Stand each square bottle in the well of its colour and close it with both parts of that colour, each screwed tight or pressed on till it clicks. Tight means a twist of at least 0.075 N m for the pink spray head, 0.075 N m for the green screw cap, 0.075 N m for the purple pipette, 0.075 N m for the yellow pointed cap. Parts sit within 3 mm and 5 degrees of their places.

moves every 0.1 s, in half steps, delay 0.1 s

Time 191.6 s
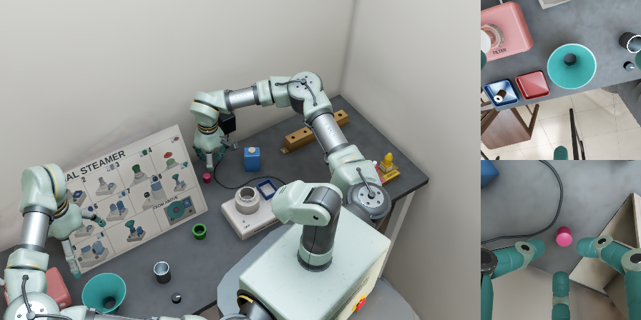C551 R468822508500600499415499448036t500474646i523513646m478513647e537747503 L395775410500600500570500571142t500582647i571459647m429459647e404728340

R494574501
R502550500
R504526499
hold
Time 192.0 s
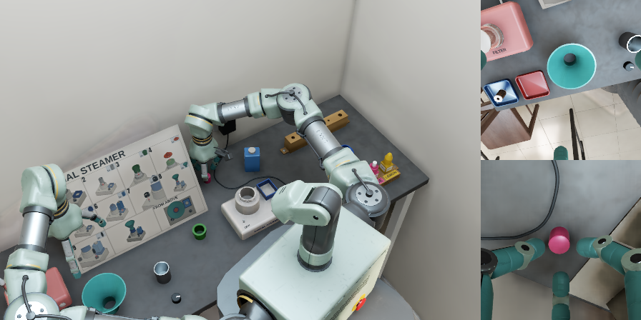C551 R467833509499600500415499447036t500474646i523513646m478513647e535753502 L395774410500600500570500571142t500582647i571459647m429459647e404728340

hold
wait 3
R504498499
R504498501
hold
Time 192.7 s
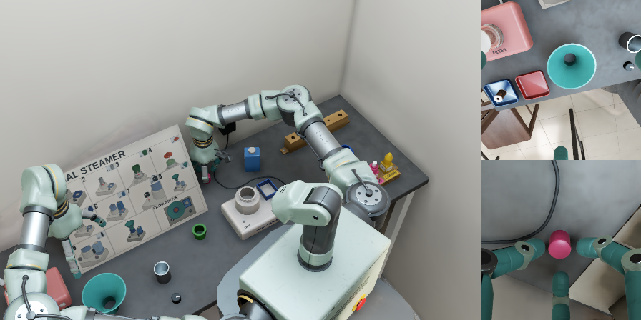C551 R467834509499600500415499447036t500474646i523513646m478513647e535753502 L395775410500600500570500571142t500582647i571459647m429459647e404728340

hold
hold
R504508497500500498500
R504518497
R503528495
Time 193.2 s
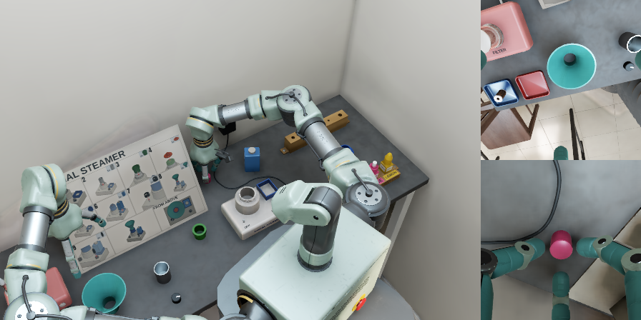C551 R467834509499600500415500447036t500474646i523513646m478513647e535753502 L395775410500600500570500571142t500582647i571459647m429459647e404728340

R504530497500498500500
R504522497
hold
hold
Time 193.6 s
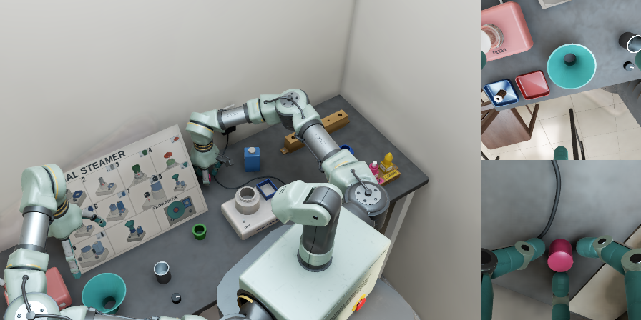C551 R467839509500600500415500447036t500474646i523513646m478513647e534757502 L395775410500600500570500571142t500582647i571459647m429459647e404728340

Rt500504500i497499500m504497499
Ri496498500m505497499
Rt500504500i496498500m505497500
Rt500504500i496498500m504498500
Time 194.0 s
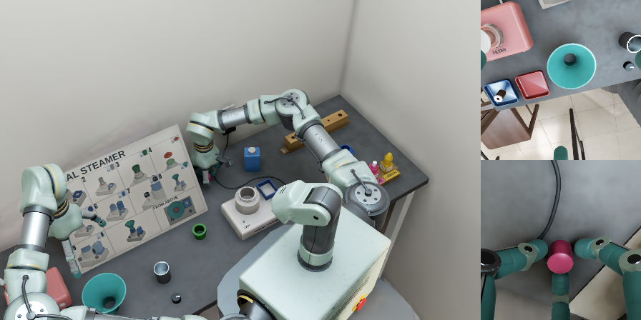C551 R467839509500600500415500447027t500478646i520511646m482510646e534757502 L395775410500600500570500571142t500582647i571459647m429459647e404728340

Rt500504500i496498500m504498500
Rt500504500i496498500m504498500
Rt500499500i496498500m501500500
Rt500503499i496498498m504497498
Rt500508496i490494494m511494494
